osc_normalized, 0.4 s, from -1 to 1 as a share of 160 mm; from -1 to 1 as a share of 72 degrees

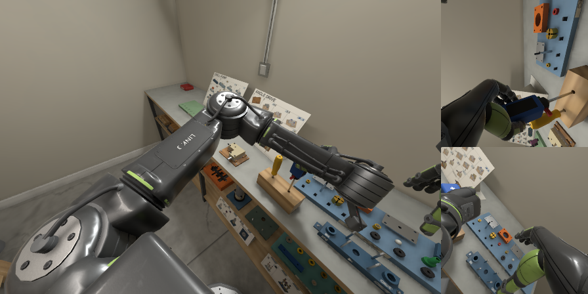R 457 -193 314, 0 0 -100, 100 0 0, 96, tips 15 -12 123, 21 106 124, 4 106 125, -13 107 122, -28 104 102. L 534 15 239, 38 72 -58, -87 49 5, 36, tips 15 -20 124, 21 -71 125, 4 -70 125, -13 -69 122, -27 -68 109. Base. Head 36 40. Camera 94 47 597, 62 45 -64, 58 -81 0

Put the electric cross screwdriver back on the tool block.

[0.000, 0.000, 0.000, 0.000, 0.000, 0.000, -1.00, 0.000, 0.000, 0.000, 0.000, 0.000, 0.000, 0.000, 0.000, 0.000, 0.000, 0.000, 0.000, 0.000, 0.000, 0.000, -0.003, -0.002, -0.016, 0.000, 0.002, 0.000, 0.58, 0.000, 0.000, 0.000, 0.000, 0.000, 0.000, 0.000, 0.000, 0.000, 0.000, 0.000, 0.000, 0.000, 0.000, 0.000, 0.000, 0.000, 0.000, 0.000, 0.000]
